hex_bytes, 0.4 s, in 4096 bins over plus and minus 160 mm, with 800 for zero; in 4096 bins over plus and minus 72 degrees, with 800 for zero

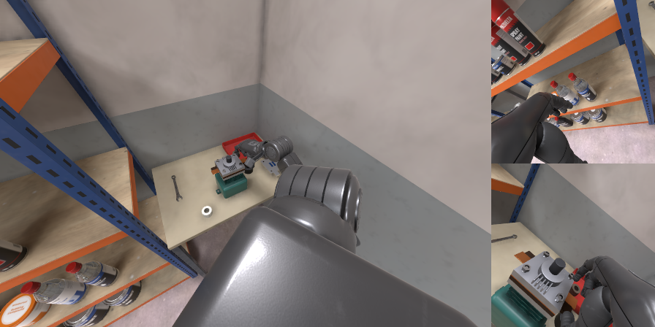R -12 512 492, -21 96 18, -62 -27 74, 36, tips 16 14 111, 15 85 122, 6 44 74, -10 40 66, -21 39 60. L -395 572 -68, 0 100 0, 80 0 -60, 96, tips 15 12 123, 21 -106 124, 4 -106 125, -13 -107 122, -28 -104 102. Base. Head -58 47. Camera 714, 0 74 68, 100 0 0

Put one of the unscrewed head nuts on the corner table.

82E7FE8048A07AB999D008038517F681574B7AF800800800800800800800800800800800800800800800000800800800800800800800800800800800800800800800800800800800800
